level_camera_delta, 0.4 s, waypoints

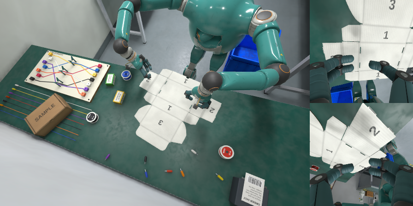R -111 709 500, 50 86 -10, -10 18 98, 31, tips 0 -25 130, 12 23 131, -12 23 131. L 129 707 298, -12 99 8, -84 -15 52, 31, tips 0 24 129, 12 -23 131, -12 -23 131. Base. Camera 824, -11 91 39, 99 12 0

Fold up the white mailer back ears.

R498428596490472514500t500500500i500500500m500500500 L509487436503500504499t500500500i500500500m500500500 B500500500
